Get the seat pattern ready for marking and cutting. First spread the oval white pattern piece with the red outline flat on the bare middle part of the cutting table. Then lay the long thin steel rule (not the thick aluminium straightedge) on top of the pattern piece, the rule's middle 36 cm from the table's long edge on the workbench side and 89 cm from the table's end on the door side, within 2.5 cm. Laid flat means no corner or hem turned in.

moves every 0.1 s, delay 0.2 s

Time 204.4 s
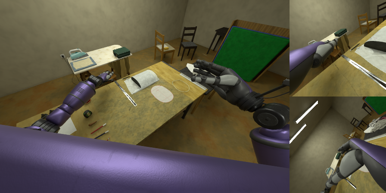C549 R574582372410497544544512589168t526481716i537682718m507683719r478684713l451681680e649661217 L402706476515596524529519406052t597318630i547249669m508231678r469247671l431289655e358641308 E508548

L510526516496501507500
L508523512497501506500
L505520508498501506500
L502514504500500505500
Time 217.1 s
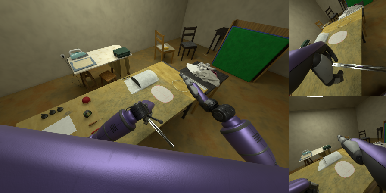C549 R563653396425555536525473593050t598682630i546746676m508768679r469754671l430715649e662653229 L510701368499600498473498404029t527459703i529382698m510424630r482430615l463432604e399668282 E508548

R504534513501497487500 L511499490499508499500t499499503i500504498m500500497r500500498l500499498
R505534512501497488500 L512500490499508499500t500500501i500500499m500499500r500500501l500499500e499496512
R506532512501496488500 L512500490499508498500i500501500r500499500
R505532512501496488500 L511501490499509498500t501500498i500498501m500500502r500500501l501500501
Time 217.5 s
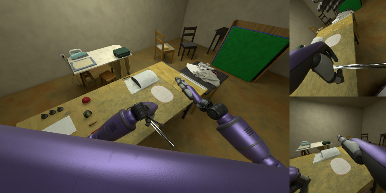C549 R564670401434568532513468594050t598682630i546746676m508768679r469754671l430715649e666649237 L515701363499600497460496408025t528455698i529383697m511424629r482430615l463432604e398668284 E508548

R506531513501496488500 L511502489500509498500t500499498i500501500m501500500
R507530513501496488500 L511503489500508498500t500497498i500504499m500500496r500500496l501500497
R508529513501496488500 L511504489500508498500t500495498i500506498m500501494r500500495l501499495
R507528513501495488500 L511504490500508498500t500500499i499499501m500500502r500500501l500501501
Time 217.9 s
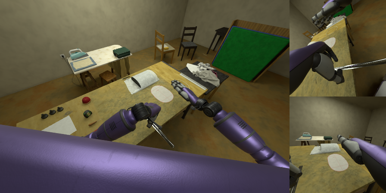C549 R567686406445578528499466594050t598682630i546746676m508768679r469754671l430715649e669644246 L520701359500600496448497415025t529454697i529383698m511424630r483430615l463431604e396667286 E508548

R507528513501495488500 L511505490500508498500t500501500i499496501m500500504l500501503
R508527514500495488500 L510507491500508498500
R508526513500494489500 L509508491500509498500i500499500
R508525514501494489500 L509509492500509498500
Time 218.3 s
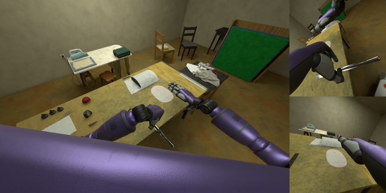C549 R570700412457587524484466593050t598682630i546746676m508768679r469754671l430715649e670639257 L526704355501600496438498422022t529452695i529384698m511424629r483430615l463432603e395666287 E508548

R509524514501494489500 L508510492500508497500
R508524513500494489500 L506512493501508497500
R509523514500494489500 L504513494501507497500
R509523513500493490500 L504513495501506498500
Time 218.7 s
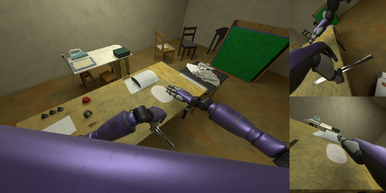C549 R575713418469593520469471590050t598682630i546746676m508768679r469754671l430715649e670633269 L530708352502600496428499431024t529453696i529382698m511424630r483430615l463432604e393665288 E508548

R509522512501493491500 L503513496
R509519511501494491500 L502512496
R508515508500496493500 L501511496
R507510506501497494500 L500509498
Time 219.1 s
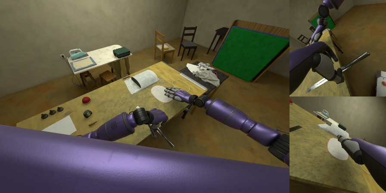C549 R580724424482597516454477586050t598682630i546746676m508768679r469754671l430715649e668627281 L532713350503600498422501437024t529453696i529382698m511424630r483430615l463432604e391665288 E508548

R505508503501497495500e487495520 L500506499500500499500
R503505501 L500503499
R501501500501500499500 L500501499
hold
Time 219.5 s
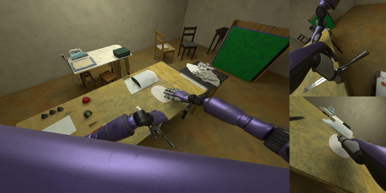C549 R583731427490598514446482582050t598682630i546746676m508768679r469754671l430715649e665624287 L532718350504600497422501437024t529453696i529382698m511424630r483430615l463432604e391666286 E508548

hold
hold
hold
hold
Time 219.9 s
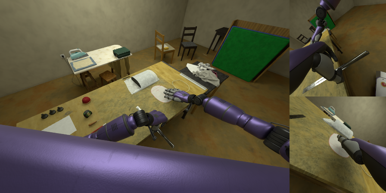C549 R584731428490598515446482582050t598682630i546746676m508768679r469754671l430715649e665623288 L532718350504600497422502437024t529453696i529382698m511424630r483430615l463432604e390666286 E508548

R498498496
hold
hold
R499499497
hold
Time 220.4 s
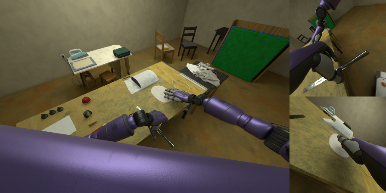C549 R584731427490598515446482582050t598682630i546746676m508768679r469754671l430715649e665624287 L532718350504600497422502437024t529453696i529382698m511424630r483430615l463432604e390666286 E508548

hold
L501507500
L503517502500499500500
L503523502
L503521502
L501516500
